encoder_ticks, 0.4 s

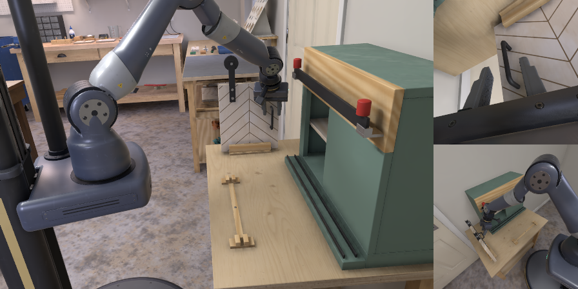R joints -10 51 72 33 41 -71, 640 186 175, 26 41 -87, -85 53 0, 39. Torso joints 516. Base. Camera 126 -831 561, 26 87 -41, 95 -31 -5
1933,2634,2868,2429,2515,1242,39,516,0,0,2048

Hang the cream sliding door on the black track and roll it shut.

1920,2670,2848,2436,2496,1242,26,516,0,0,2048
